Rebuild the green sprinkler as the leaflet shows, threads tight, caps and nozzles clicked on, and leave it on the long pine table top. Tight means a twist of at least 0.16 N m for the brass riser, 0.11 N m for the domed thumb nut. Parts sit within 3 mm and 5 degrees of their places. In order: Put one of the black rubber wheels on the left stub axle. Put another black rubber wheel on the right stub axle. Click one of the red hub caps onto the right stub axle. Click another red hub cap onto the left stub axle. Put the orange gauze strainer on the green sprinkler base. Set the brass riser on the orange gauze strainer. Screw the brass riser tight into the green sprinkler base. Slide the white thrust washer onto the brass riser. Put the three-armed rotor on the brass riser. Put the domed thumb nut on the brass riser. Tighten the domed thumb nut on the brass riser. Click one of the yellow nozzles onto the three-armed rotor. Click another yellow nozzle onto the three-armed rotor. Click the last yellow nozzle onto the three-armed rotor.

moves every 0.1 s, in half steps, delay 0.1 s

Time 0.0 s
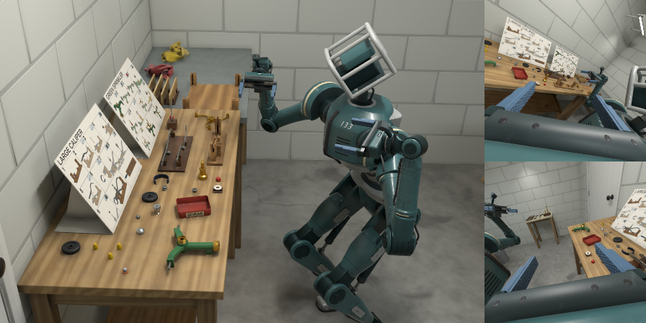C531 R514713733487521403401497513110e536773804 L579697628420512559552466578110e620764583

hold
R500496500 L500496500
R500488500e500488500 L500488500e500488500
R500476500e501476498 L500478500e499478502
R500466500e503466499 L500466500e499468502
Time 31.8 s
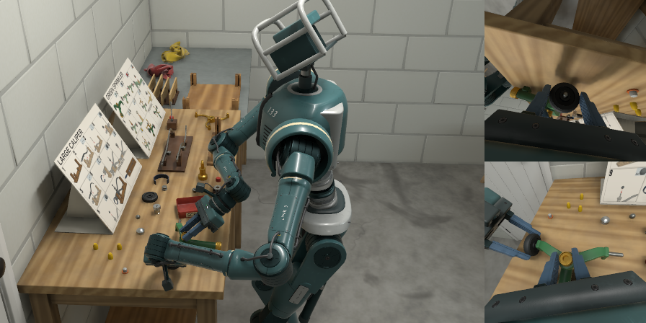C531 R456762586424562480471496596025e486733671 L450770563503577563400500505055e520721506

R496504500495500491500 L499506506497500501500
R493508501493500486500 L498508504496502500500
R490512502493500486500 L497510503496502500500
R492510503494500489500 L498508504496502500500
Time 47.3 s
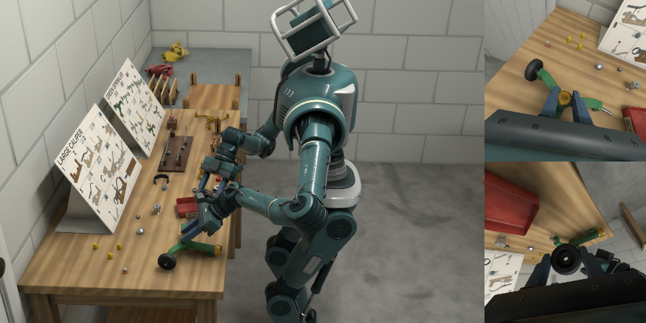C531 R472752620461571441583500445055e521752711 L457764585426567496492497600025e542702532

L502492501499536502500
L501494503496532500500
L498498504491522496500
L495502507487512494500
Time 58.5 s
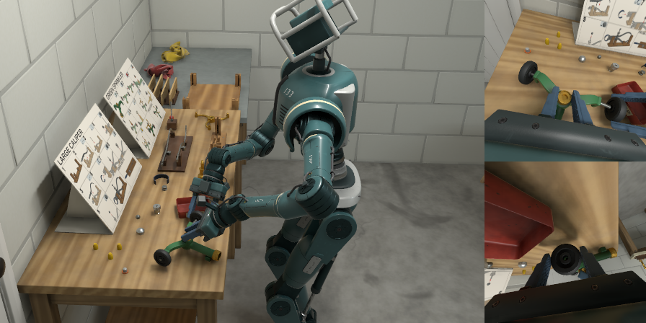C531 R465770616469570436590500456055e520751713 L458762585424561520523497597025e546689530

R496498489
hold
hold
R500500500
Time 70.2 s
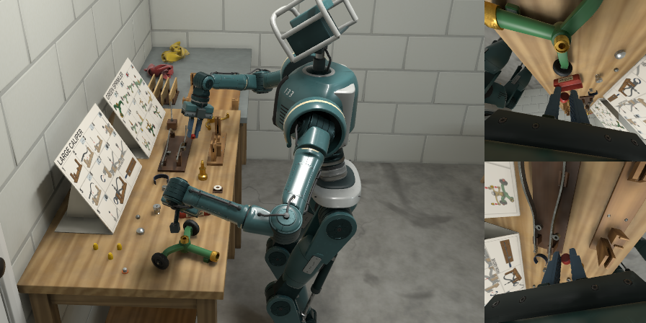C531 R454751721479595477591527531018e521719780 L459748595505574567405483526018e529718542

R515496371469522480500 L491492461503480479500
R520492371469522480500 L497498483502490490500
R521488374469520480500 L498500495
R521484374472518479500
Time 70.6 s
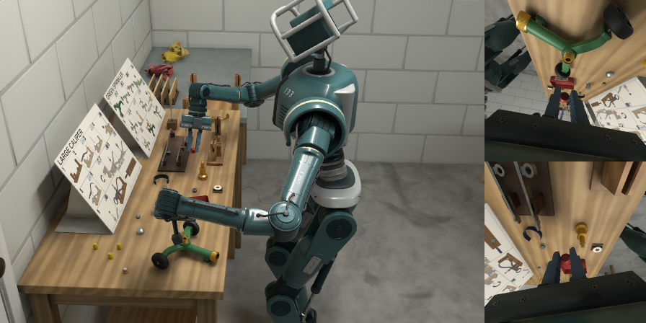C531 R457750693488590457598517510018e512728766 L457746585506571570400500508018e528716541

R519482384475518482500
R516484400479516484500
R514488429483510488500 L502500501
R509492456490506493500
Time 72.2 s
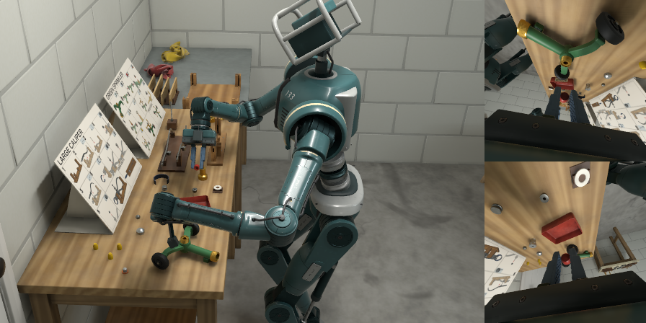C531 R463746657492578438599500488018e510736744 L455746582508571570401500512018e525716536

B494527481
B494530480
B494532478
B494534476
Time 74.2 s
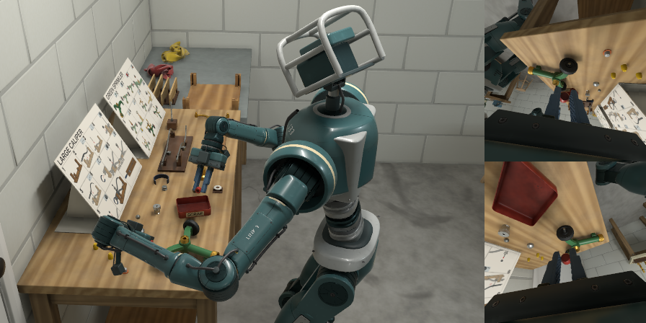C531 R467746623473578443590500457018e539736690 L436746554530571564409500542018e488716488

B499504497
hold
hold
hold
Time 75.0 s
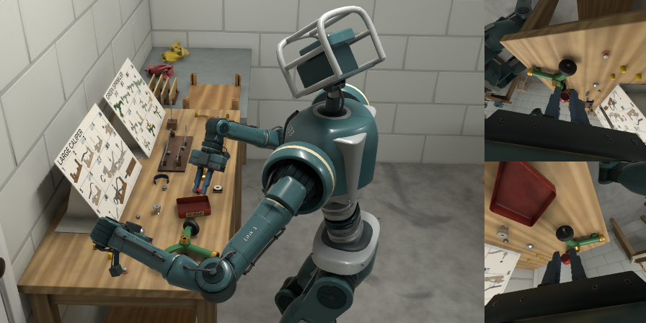C531 R467748622473578444590500457018e540736688 L435747554530571564410500543018e486716487

R501566503 L499566508
R499568497 L499572513
R495560491 L502568516
R494544489 L506552516
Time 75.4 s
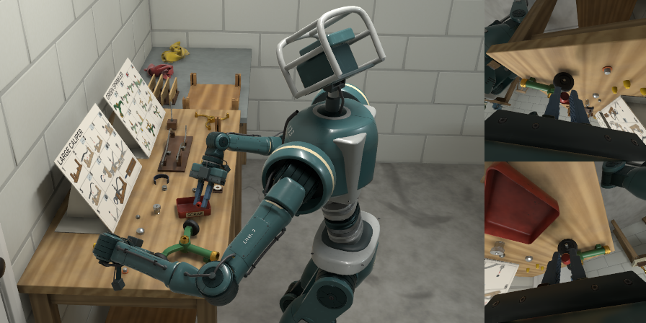C531 R466762622473578444590500456018e545740687 L435762556531571564410500543018e487722490

R495526487 L507532514
R495510491 L504516511
R497504497500502500500 L503506508
L503502503
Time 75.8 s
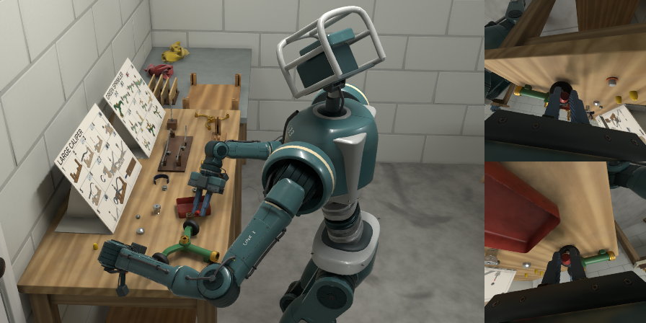C531 R465767620473578444590500456018e545742684 L436768559530571564410500543018e488725492

R501500498 L502500501500502500500
hold
hold
R500516496 L505516502
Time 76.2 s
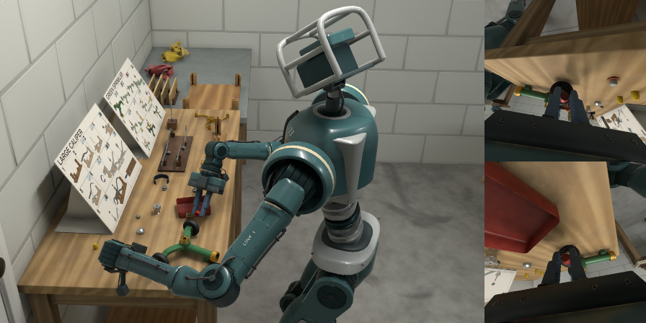C531 R465767620472578444590500456018e545742684 L436768559531571564410500544018e488725492

R500532491 L509528504
R499528493 L508520508
R498518495 L505506509
R496508489 L507500510
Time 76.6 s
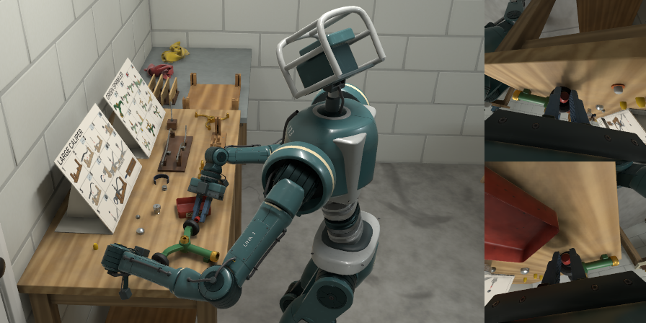C531 R465772618473578444590500456018e546744683 L438772560531571564410500544018e489727493

R494502484 L505500509
R493500486 L505500509
R494500489 L504500511
R495500491 L504498511
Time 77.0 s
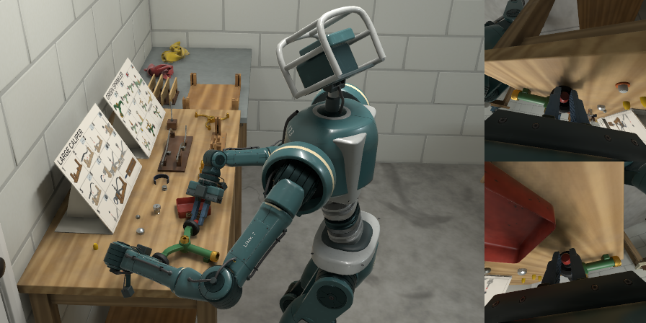C531 R464773615473578444590500456018e544744681 L439773562531571563410500544018e489727493

R495498491 L504498511
R495498491
R495498491
R496500494
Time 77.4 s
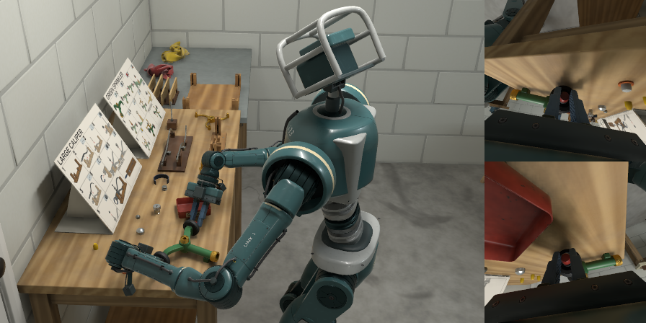C531 R463773613473578444590500456018e543744679 L440773563531571563410500543018e489728493

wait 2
R498498499 L502498505
R497498497 L503498508
R496498494 L504498511
R495498491 L506498511
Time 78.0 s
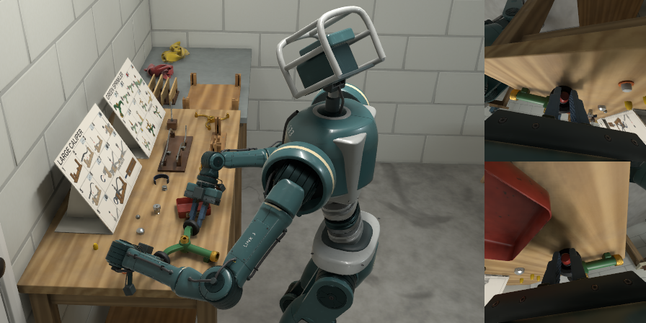C531 R462773613473578444590500456018e542744679 L440773563530571563410500543018e489728493

R493498490 L507498514
R494498489 L508498517
hold
hold
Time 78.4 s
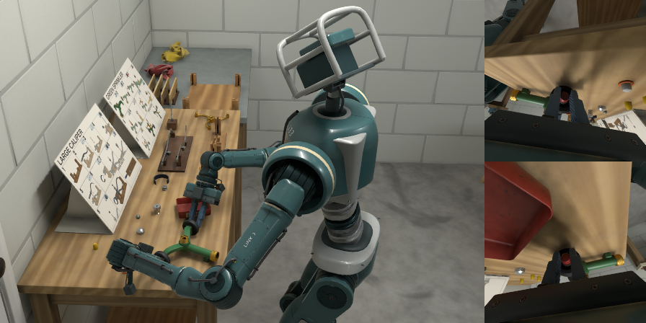C531 R462773613473579445590500456018e542744678 L440773563530572562410500543018e489728493

R498498490 L506498511
R499500493 L503498508
R503500499 L500498500
R503500503 L497498497
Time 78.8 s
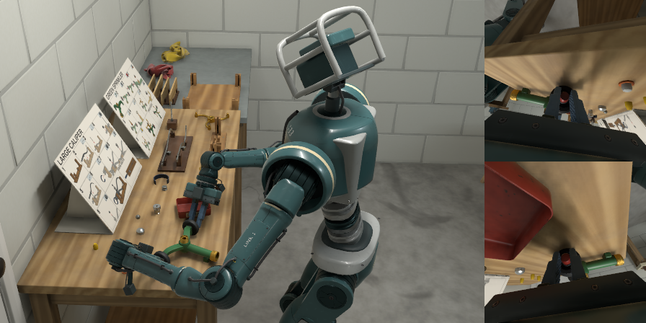C531 R462773613473578444590500456018e542744678 L440773563530572563410500543018e489728493

R505500504 L496498494
hold
hold
hold
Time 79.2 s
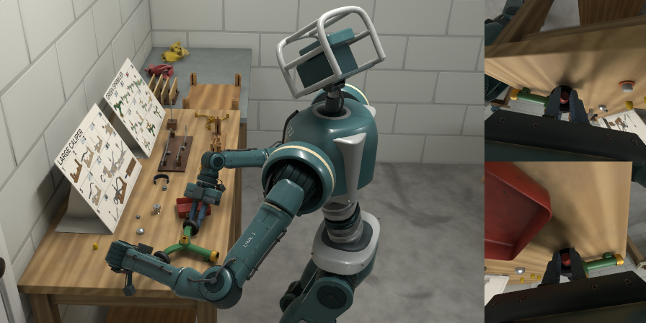C531 R462773613472578444590500456018e542744679 L440773564531571564410500544018e489728493

R501500503 L497498497
R500500500500498500520 L499498497500500500520
L498498499
R501500498500500500500
hold
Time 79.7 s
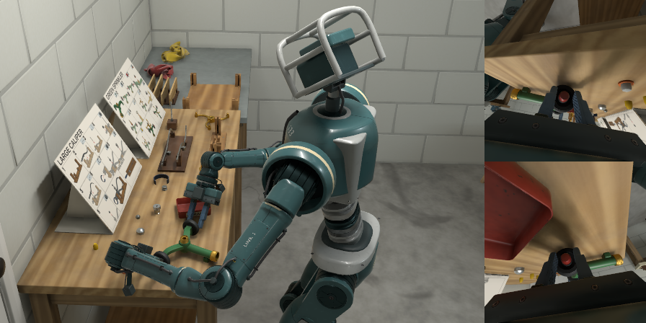C531 R462773613473578444590500456035e542744679 L439772563531570564410500544036e489728494

R502498501 L501498498
R503490508 L499490493
R506480516 L493480486
R510460522502498501500 L489460480499500502500
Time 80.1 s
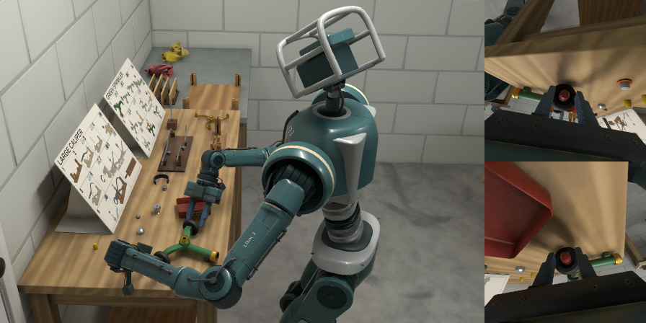C531 R463771614473578444590500456038e542744679 L439771562531571564410500544038e489727493

R513446530502494501503 L486446476498504505500
R513442545507484503500 L484448482496512514500
R511448559513470506505 L484458491496522524500
R507466578518454508500 L482480496495534537500
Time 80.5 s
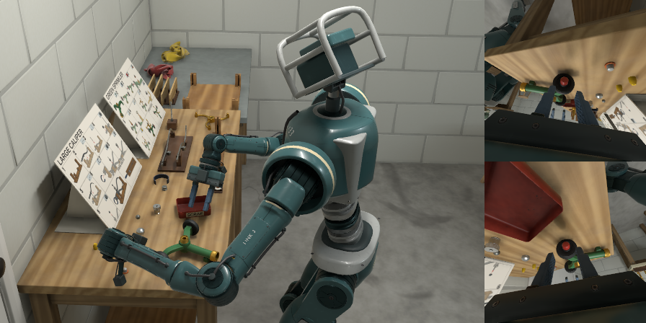C531 R466760622476580445593504465045e542740685 L436760558529574560413494550038e487723491

R509480594526440509505 L478500501492544547503
R509488603528434510500 L474510504490550552500
R508490606527432512505 L473512506488550556500
R507490608529432513500 L473512508490550557500
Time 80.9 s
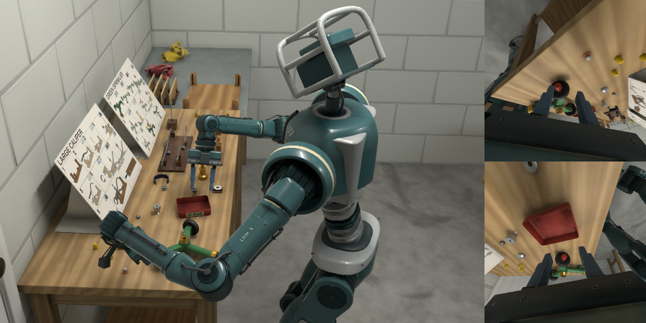C531 R468755643493589454598514511055e539728695 L431760558518587547442471576041e484721492

R508490606529432513505 L473512508491550555500e499490493
R507490608529432513500 L471512507491550555500
R504488609529430513505 L471510507491550555503
R503488608529432513500 L473508508489550554500
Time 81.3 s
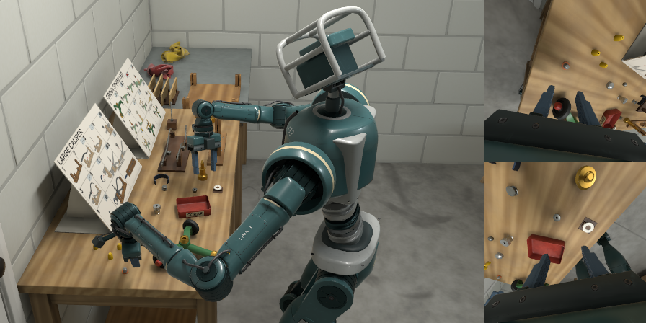C531 R470753667502597474577514562065e538718702 L425763560495593537491463592041e484719491

R502490604529434513503 L472508509490550557503
R502500589525444509500 L472506509491550555500
R502510569519456506500 L474506510491550555500
R500518544511472505500 L475510513491546551500
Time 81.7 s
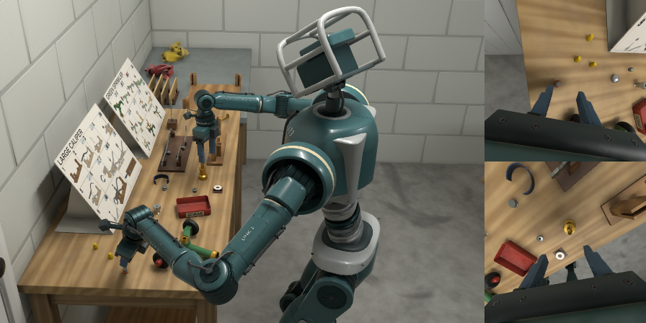C531 R470752688502600496541503591069e541711707 L418764562470588537541477588045e486719488

R500520520505486504500 L480514511492540542500
R499516506 L485520509494530533500
R499510502502500501500 L491524505497518521500
L497524503500508509500
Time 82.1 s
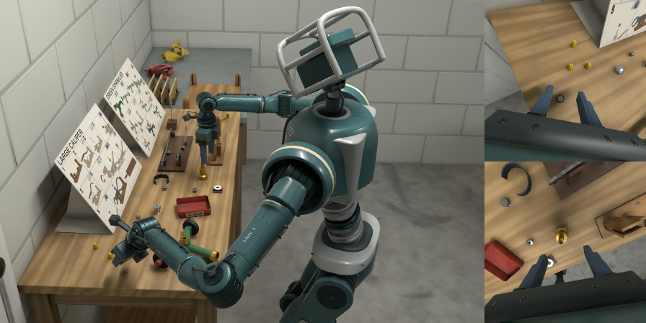C531 R470755693500600500531500595069e543710709 L414768564456579542567498574045e489719486

L498518499
hold
L500502500
hold
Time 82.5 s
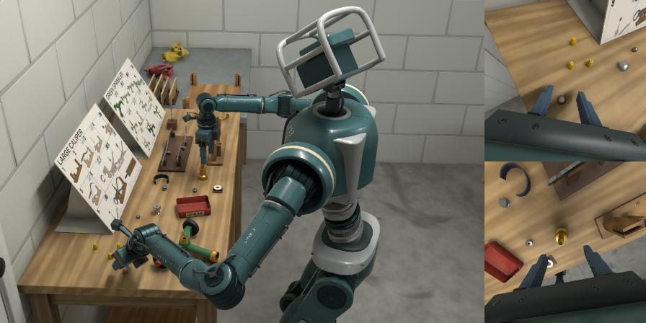C531 R470756693500600500531500595069e543711709 L414771564455578543569500573045e490720486

hold
R494510499 L501508498500500500493
R487524501 L501516494499500502485
R479540502 L501518494
R477548503500500500490 L500516496500500500500
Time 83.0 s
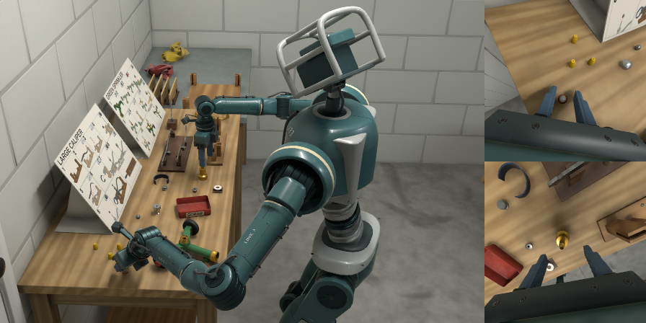C531 R468759693500600500532500595069e542712708 L414774564454578543569500573030e490721486

R484554502 L500512500
R491554500500500500487
R496550500
R498540499
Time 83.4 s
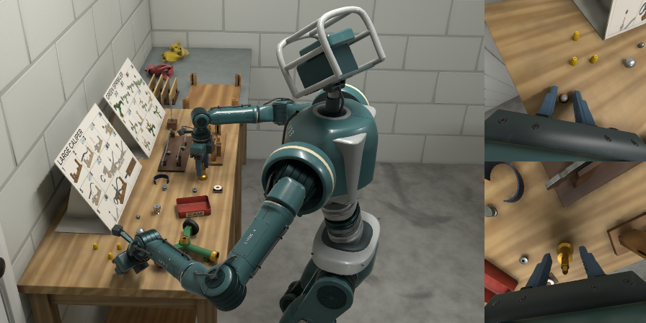C531 R465771693501600500532500595053e539715704 L414775563454578543569500573030e491721486

R500524500
R500512500
hold
hold
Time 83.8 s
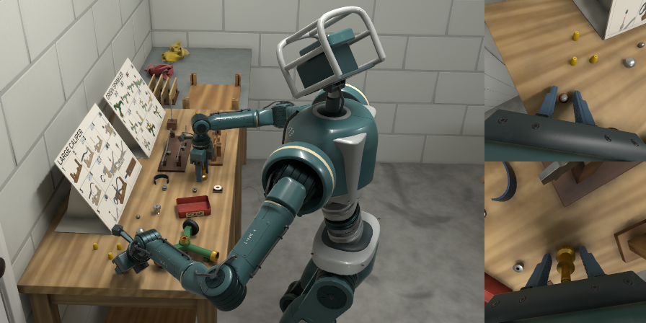C531 R465776693500600500532500595053e539718703 L414775563454578543569500573030e491721486

R500500500500500500472 L500500500500500500478
hold
hold
hold
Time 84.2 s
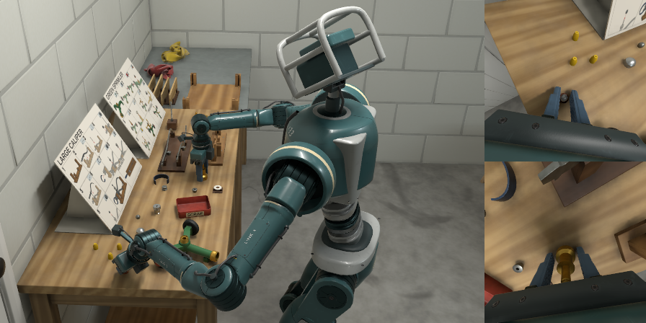C531 R465776693500600500532500595039e539718703 L414775563454578543569500573014e491721486

hold
hold
L500500500500500500496
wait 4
R500494500 L500494500
R500488500 L500488500
R502470501501500503500 L502474501
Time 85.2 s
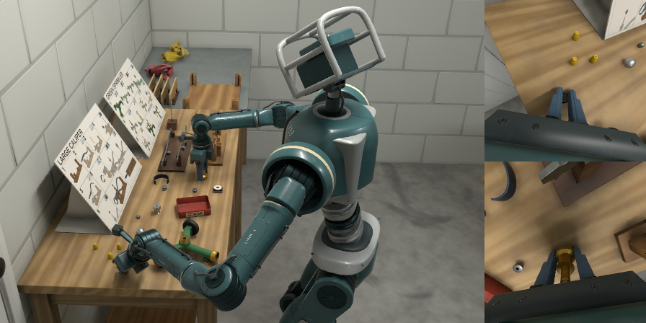C531 R465776693500600500532500595034e539718703 L414775563454578543569500573012e491721486

R505454502502500505500 L505460504
R513436506505502513500 L515450520
R522426510509506524500 L527450538500502500500
R535420515516510538500 L543456556
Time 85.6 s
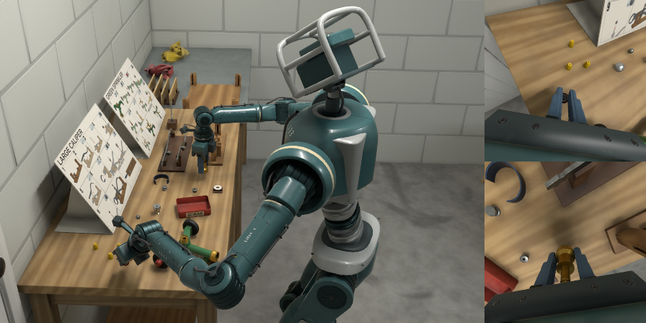C531 R466766694495600502532499595034e543715707 L416767565454578543569500573012e490719485

R546420520518510547500 L554466572500502500500
R552418521520510553500 L561472579500504500500e488534538
R553418519520512553500 L560472581e484538546
R546424516518510547500 L562474582501502498500e481538553
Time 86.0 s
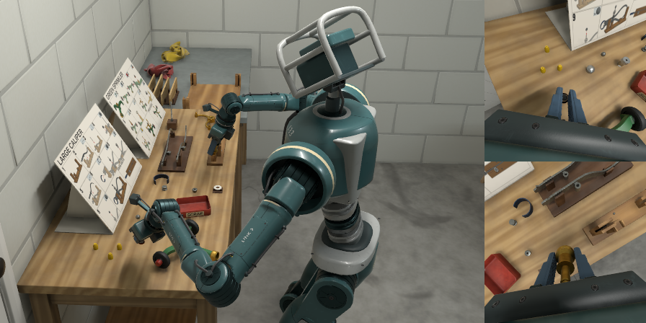C531 R476748698462591518540498592034e565710717 L427759580455578544570500571012e487723490

R538438512516508538500 L560474581500504500500e480538561
R525458507510506526500 L560474581500504500500
R514476504504502515500 L560474581500504500500
R505490502502500505500 L560476581
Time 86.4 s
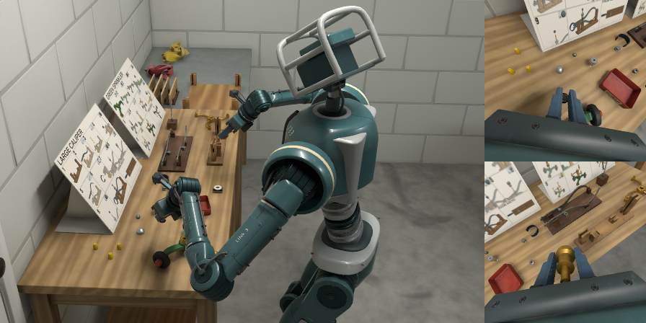C531 R485734701439573532546500589034e583702720 L441753599456578545572500569012e483731504

R502498501 L560476581502504501500
L555476573
L545482557501502498500e493516571
L531488540
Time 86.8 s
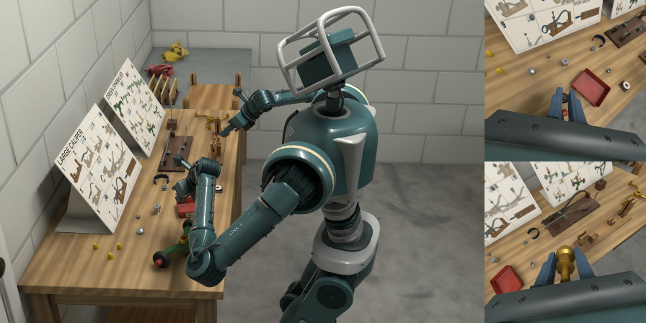C531 R485733701437571533546500589034e585702720 L454748616457578546574500568012e478736522

L516494522
hold
L502500501
hold
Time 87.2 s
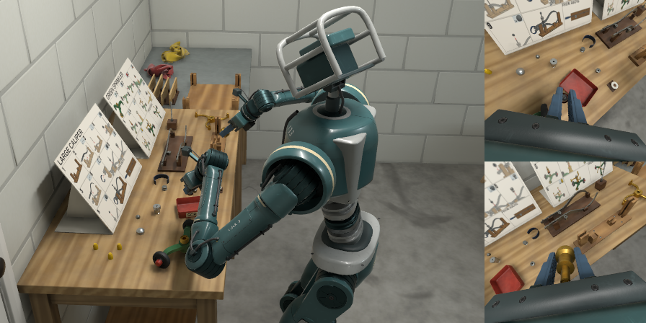C531 R485733701438571533546500589034e585702720 L458746622458578547574500567012e478737530

hold
B499499503
B496497514
B492494528
B488490542
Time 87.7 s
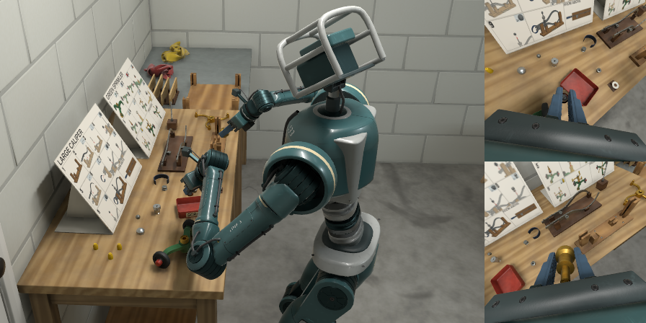C531 R484733700437571531545500589034e583702721 L458746620457578546573500568012e480737528

B485487553
B482485562
B481484567
B480483571
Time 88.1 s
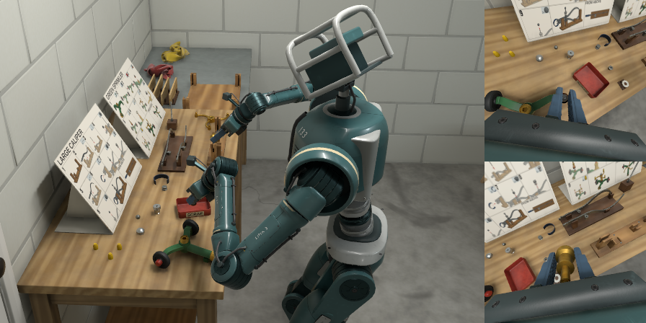C531 R475733688433571521530500595034e570702724 L463746606451578539561500579012e498737518

B480483571
B481484568
B483486560
B486488551
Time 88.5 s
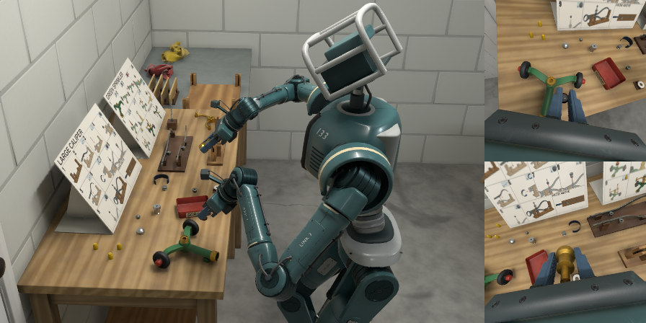C531 R467733670430571506509500600034e551702725 L472746586443578527543500590012e526737508

B489491539
B493494525
B497498511
hold
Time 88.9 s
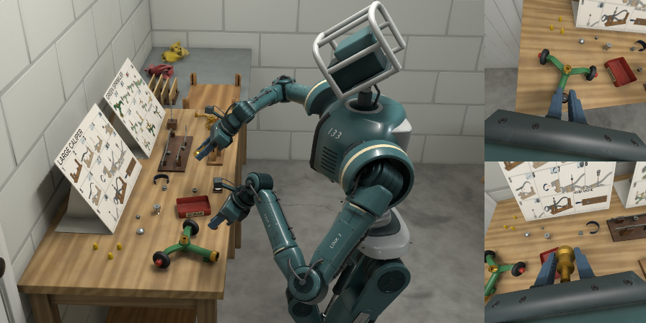C531 R464733658430571497496500600034e540702724 L479746576440578520531500595012e542737505

hold
hold
hold
L489502504
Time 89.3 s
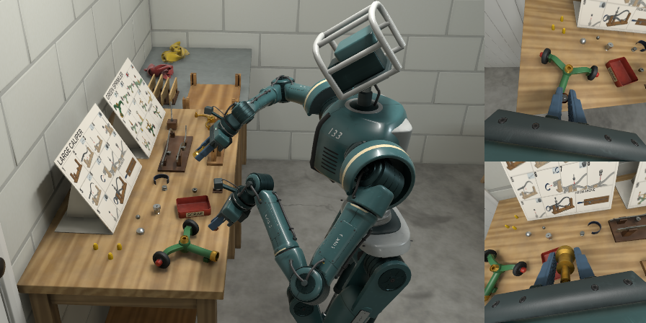C531 R463733658430571497496500600034e540702724 L479746576440578520531500595012e543737505

L474506510
L455510517
L439514524
L437522525
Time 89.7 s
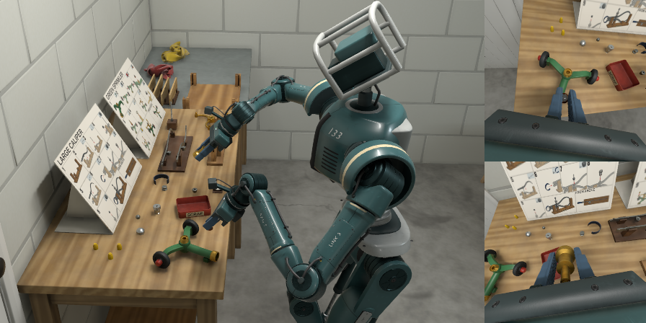C531 R463733658430571497496500600034e540702724 L474747578441578520531500595012e540737508

L447528520499498502500
L466530513
L484530506
L495524502
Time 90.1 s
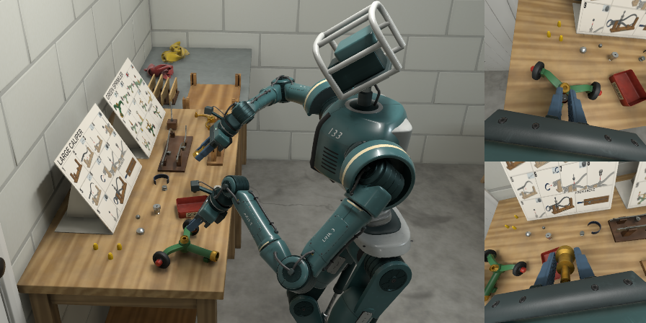C531 R463733658430571497496500600034e540702724 L462753582440578519530500595012e535736514

L500516500
L500508500
hold
L500500500
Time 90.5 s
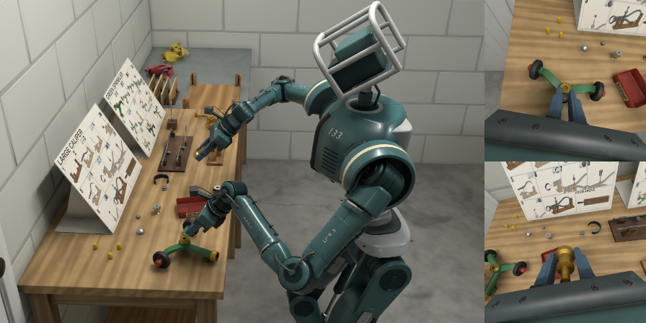C531 R463733658430571497496500600034e540702724 L462757582440578519530500595012e537737514

hold
L497500501e502504505
L484502506e494502513
L471506511e487496520
L473506512
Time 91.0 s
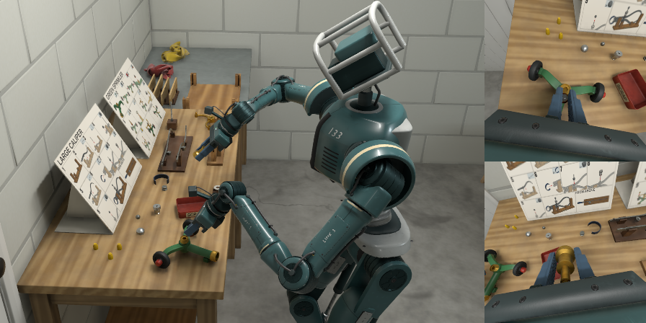C531 R463733658430571497496500600034e540702724 L460758583440578519530500595012e536738516

L483504508
L492506503
L497508501
L500512500
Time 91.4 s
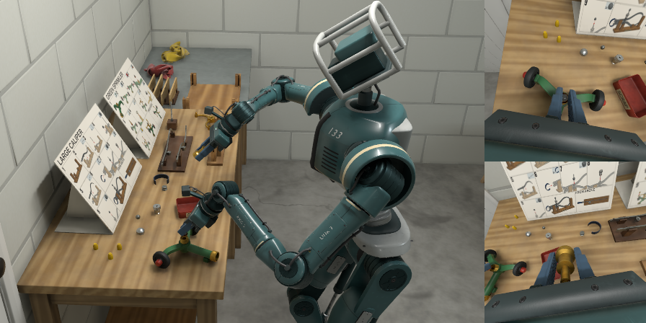C531 R463733658430571497496500600034e540701724 L456759585440578519530500595012e534737519

L501512498
L501512498
L500512500
hold
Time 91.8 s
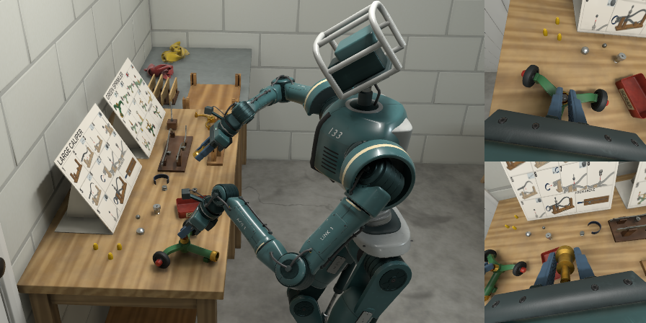C531 R463733658430571497496500600034e540701724 L456761585440578519530500595012e535738518

hold
L500500500
hold
L500500500500500500521
hold
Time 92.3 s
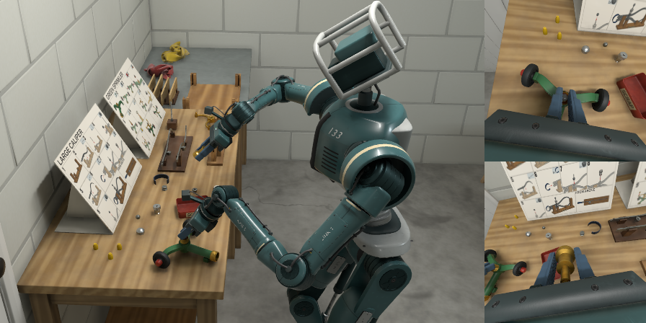C531 R463733658430571497496500600034e540701724 L456762585440578519530500595012e535738518

hold
hold
hold
hold
